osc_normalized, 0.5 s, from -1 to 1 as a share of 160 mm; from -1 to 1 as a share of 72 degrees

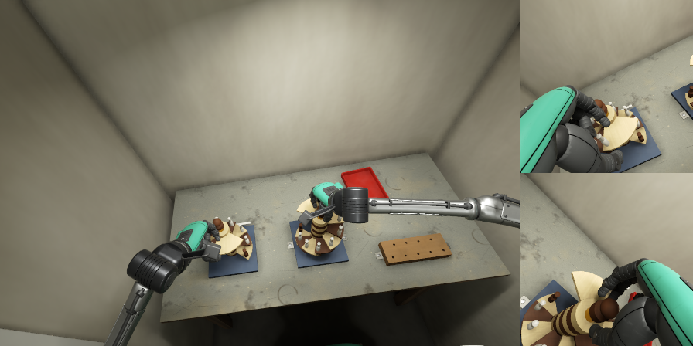R 507 -1 1074, 0 -2 -100, 99 16 0, 36, tips 15 21 124, 24 72 126, 6 72 125, -10 40 63, -22 40 57. L 422 291 1136, 0 -26 -97, -100 0 0, 20, tips 15 -22 124, 15 -71 125, 6 -43 74, -10 -41 66, -21 -39 59. Base. Camera 158 139 1741, 62 2 -79, -11 -99 -12

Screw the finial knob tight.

[-0.002, -0.006, 0.001, -0.001, 0.007, 0.738, 0.25, 0.000, 0.000, 0.000, 0.000, 0.000, 0.000, 0.000, 0.000, 0.000, 0.000, 0.000, 0.006, -0.003, -0.001, 0.007, 0.000, 0.000, 0.000, 0.000, 0.000, 0.000, 0.59, 0.000, 0.000, 0.000, 0.000, 0.000, 0.000, 0.000, 0.000, 0.000, 0.000, 0.000, 0.000, 0.000, 0.000, 0.000, 0.000, 0.000, 0.000]
